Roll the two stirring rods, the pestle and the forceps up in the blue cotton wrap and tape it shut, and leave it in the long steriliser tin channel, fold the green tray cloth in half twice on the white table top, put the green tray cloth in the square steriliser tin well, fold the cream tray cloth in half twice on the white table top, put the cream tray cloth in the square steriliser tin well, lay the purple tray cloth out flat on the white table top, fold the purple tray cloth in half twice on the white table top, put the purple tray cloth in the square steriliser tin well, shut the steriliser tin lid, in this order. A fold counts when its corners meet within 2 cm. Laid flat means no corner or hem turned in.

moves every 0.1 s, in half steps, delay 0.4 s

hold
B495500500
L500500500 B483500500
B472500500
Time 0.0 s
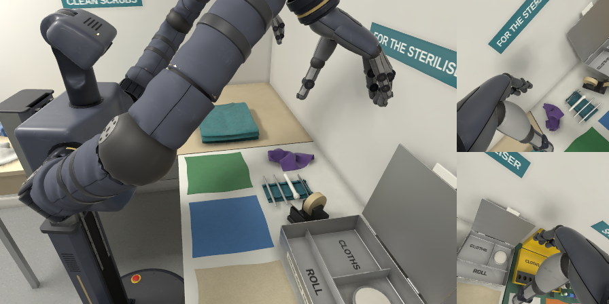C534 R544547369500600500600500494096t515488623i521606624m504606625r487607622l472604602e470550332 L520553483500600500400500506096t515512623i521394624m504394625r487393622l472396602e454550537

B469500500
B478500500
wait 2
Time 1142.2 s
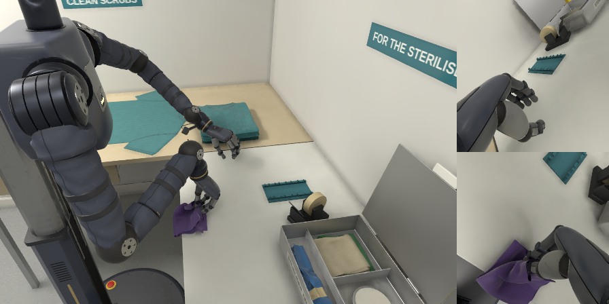C534 R472675437459590488588543520000t514539626i522551626m503549626r487547622l473549609e434636367 L496673506531594485415535540034t515478624i521429626m504428625r488428622l472426609e404591556

R500500502492510503500e517496510
R500502502492510503500
R502502500492510501500e519496508
R500502502492508501500
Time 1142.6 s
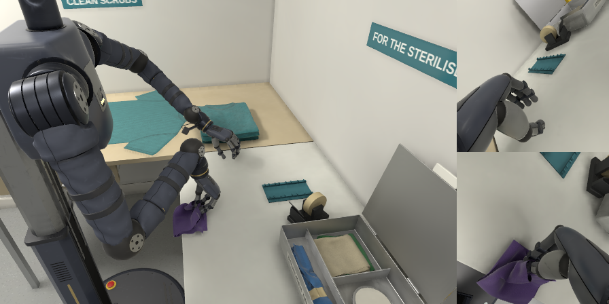C534 R472676437457589486589545511000t514539626i522551626m503549627r487547622l473549609e438635369 L496673506531594485415535540034t515478624i521429626m504428625r488428622l472426609e404591556

R500502500492508501500e517496510
R500500502492510501500
R502500500492510503500
R502502502492510503500
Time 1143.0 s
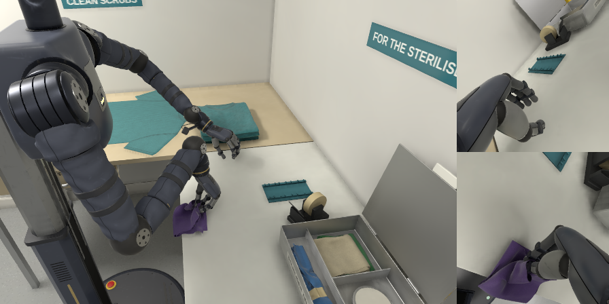C534 R472676438454588485589546501000t514539626i522551626m503549627r487547622l473549609e441635371 L496673506531594485415535540034t515478624i521429626m504428625r488428622l472426609e404591556

R500502502492510501500
R500500502492510501500
R500502500492510501500
R500502502492510501500
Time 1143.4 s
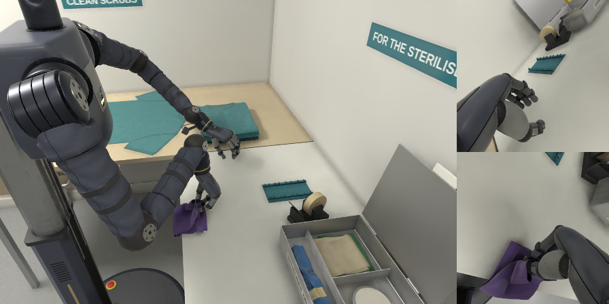C534 R472676438452586483588547492000t514539626i522551626m503549627r487547622l473549609e443634374 L496673506531594485415535540034t515478624i521429626m504428625r488428622l472426609e404591556

R501500508494508501500e517494512
R502498518498506500500e582468492
R500502502492508503500e632438472
R503504486488512503500e595450482
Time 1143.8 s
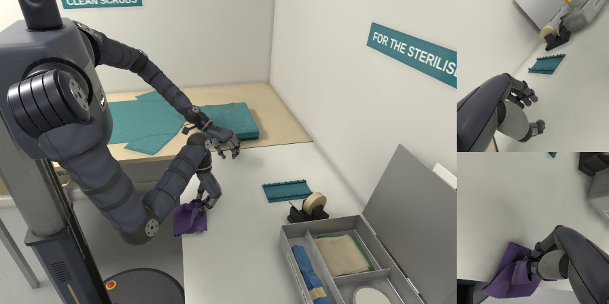C534 R472676438450585481586547483000t514539626i522551626m503549627r487547622l473549609e443634378 L496673506531594485415535540034t515478624i521429626m504428625r488428622l472426609e404591556

R505504487492510503500e534480497
hold
hold
hold
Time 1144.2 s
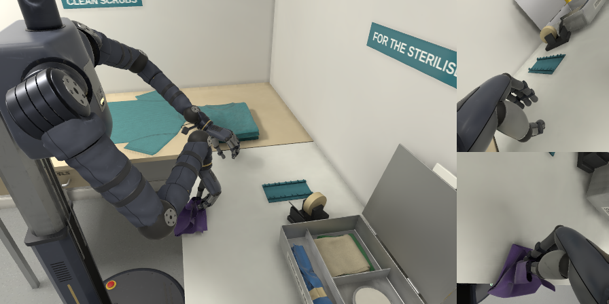C534 R472676440449583480585547476000t514539626i522551626m503549627r487547622l473549609e459627376 L496672506531594485415535540034t515478624i521429626m504428625r488428622l472426609e404591556

R500500500
hold
R500500500500502500500
hold
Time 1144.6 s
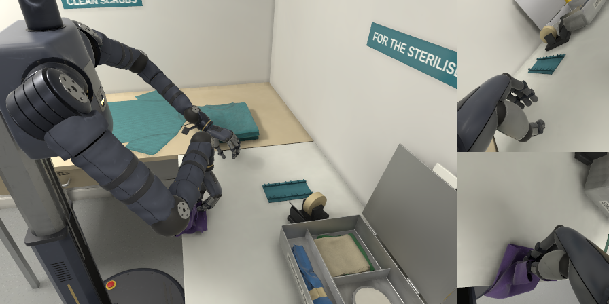C534 R472677438447582480583547470000t514539626i522551626m503549627r487547622l473549609e463625376 L496673506531594485415535540034t515478624i521429626m504428625r488428622l472426609e404591556

hold
hold
R500500498502498500500
R500502498506494499500
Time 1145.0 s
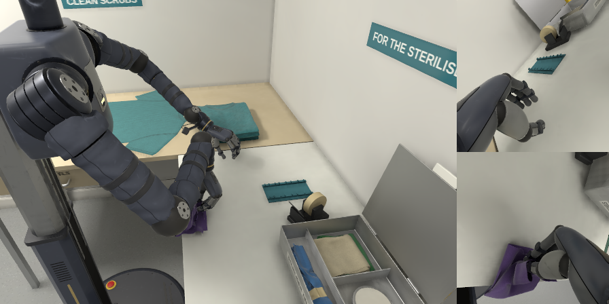C534 R473677438446582480583547470000t514539626i522551626m503549627r487547622l473549609e463625376 L496673506531594485415535540034t515478624i521429626m504428625r488428622l472426609e404591556

R500504496508494497500
R500502496508494497500
R500502496508494497500
R500504498508494497500
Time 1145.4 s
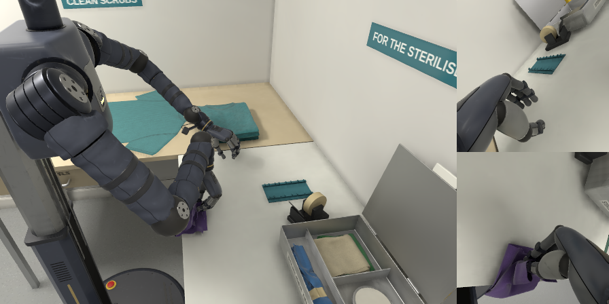C534 R472677438447582480583547470000t514539626i522551626m503549627r487547622l473549609e463625376 L496673506531594485415535540034t515478624i521429626m504428625r488428622l472426609e404591556

R500504498508494497500
R500502496510494497500
R500502496510494497500
R500504496508494497500
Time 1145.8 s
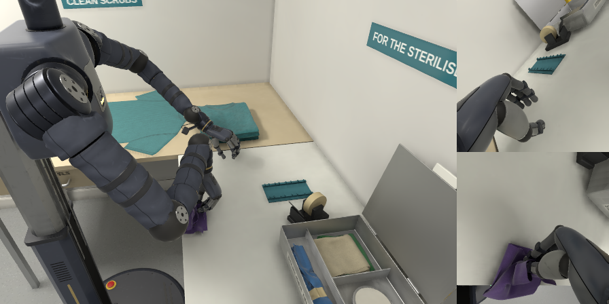C534 R472678438449584483585547477000t514539626i522551626m503549627r487547622l473549609e463625372 L496673506531594485415535540034t515478624i521429626m504428625r488428622l472426609e404591556

R500504498508494497500
R500502498508494497500
R500502496508494497500
R500504496508494497500
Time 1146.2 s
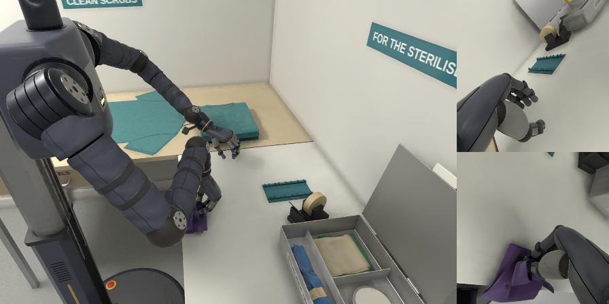C534 R473678437452587486587546484000t514539626i522551626m503549627r487547622l473549609e462625368 L496673506531594485415535540034t515478624i521429626m504428625r488428622l472426609e404591556

R500504498508494497500
R500502498508494499500
hold
hold
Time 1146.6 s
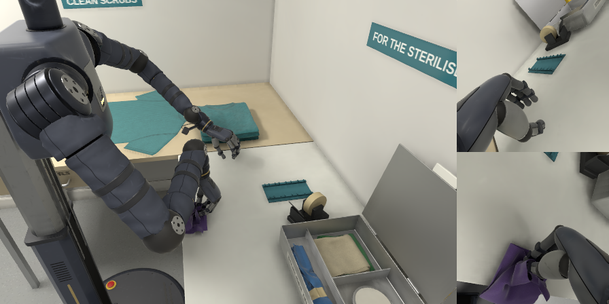C534 R473679437455588489589545491000t514539626i522551626m503549627r487547622l473549609e462625364 L496673506531594485415535540034t515478624i521429626m504428625r488428622l472426609e404591556

hold
hold
R498500500t501513496i499494498m501497498r500502500l499502501
R496498498t501502498i499503500m501507499r499510501l498508501
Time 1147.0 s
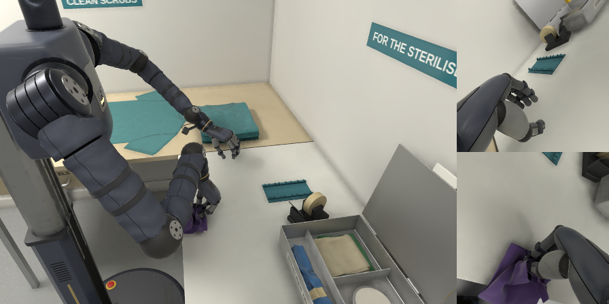C534 R473680437456589491590544497000t514539626i522551626m503549627r487547622l473549609e461624361 L496673506531594485415535540034t515478624i521429626m504428625r488428622l472426609e404591556

R494496499t501490499i499514501m500514500r499515500l499519501
R494496501t501486499i499518500m501516500r500517500l500519500
R494498501t501485499i499517499m501513499r501511499
R494498501t500492499i500509498m501508499r501509500l501507499
R494498499i500503499l501503499
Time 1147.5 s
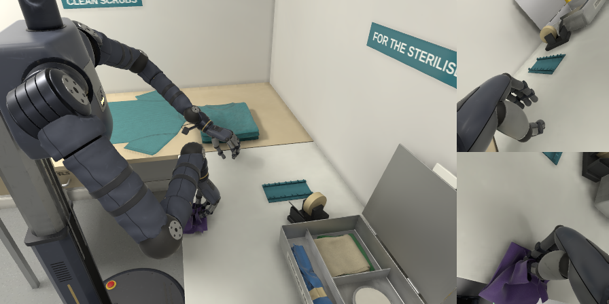C534 R472680437456589491590544497000t514539626i522552626m503552626r487553622l471553610e461625361 L496673506531594485415535540034t515478624i521429626m504428625r488428622l472426609e404591556

R494496499r500503500
R494496499
R494498501
R494498501
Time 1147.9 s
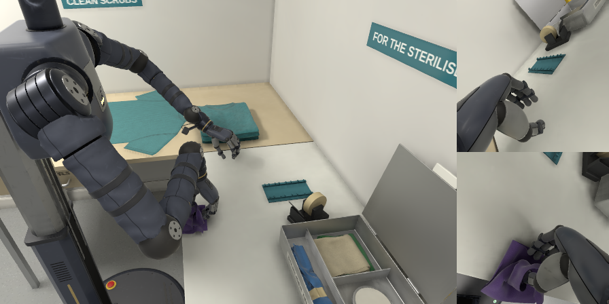C534 R471679437456589491590544497029t515525624i521569625m504568625r488568622l472571609e461625361 L496673506531594485415535540034t515478624i521429626m504428625r488428622l472426609e404591556

R494496501
R494496501
R494498501
hold
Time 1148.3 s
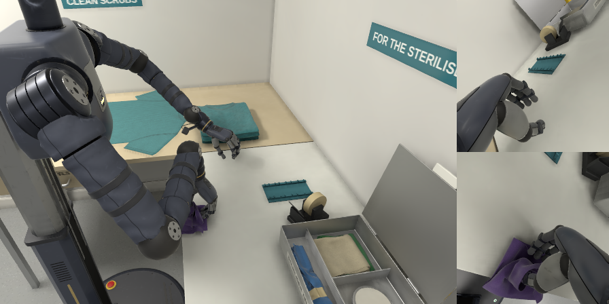C534 R470678437456589491590544497030t515524624i521569625m504569625r487570622l472572609e460625361 L496673506531594485415535540034t515478624i521429626m504428625r488428622l472426609e404591556

R498500500
hold
hold
hold
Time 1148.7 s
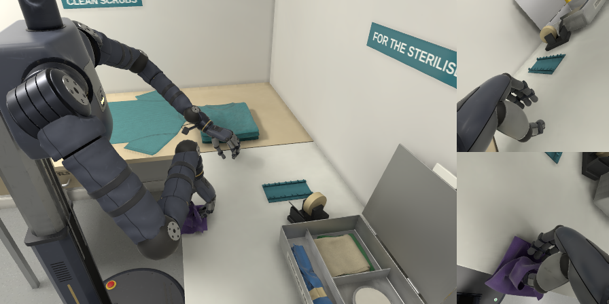C534 R468678437456589491590544497030t515524624i521569625m504569625r487570622l472572609e460625361 L496673506531594485415535540034t515478624i521429626m504428625r488428622l472426609e404591556

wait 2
Rt500504500i500496500m500495500r500495500l500495500
hold
Rt500504500m500495500r500495500l500495500
Rt500504500i500496500m500495500r500495500l500495500
Ri500496500m500495500r500495500l500495500
Rt500503500m500495500r500495500l500495500
Rt500503500i500496500m500495500r500494500l500495500
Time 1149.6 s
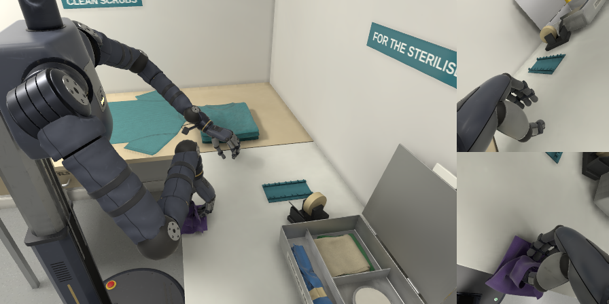C534 R468678437456589491590544497023t515528624i521566625m504565625r487565622l472567609e460625361 L496673506531594485415535540034t515478624i521429626m504428625r488428622l472426609e404591556

Rt500504500i500496500m500495500r500495500l500495500
Ri500496500m500495500r500494500l500495500
Rt500504500i500496500m500495500r500494500l501495500
Rt499504500i500496500m500495500r500494500l501495500
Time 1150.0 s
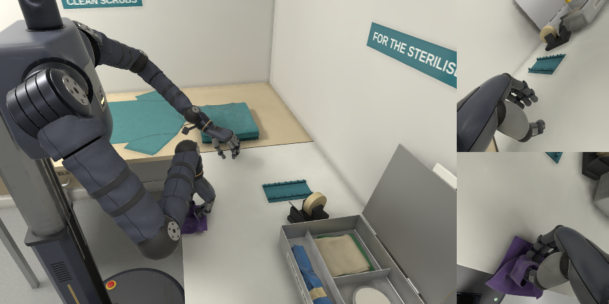C534 R468678437456589491590544497015t515531624i521562625m504559625r487560622l472561609e460625361 L496673506531594485415535540034t515478624i521429626m504428625r488428622l472426609e404591556

Rt499504500i500496500m500495500r500494500l500495500
Rt500504500i500495500m500494500l500495500
Rt500505500i500495500l500496500
Rt500506500i500495500
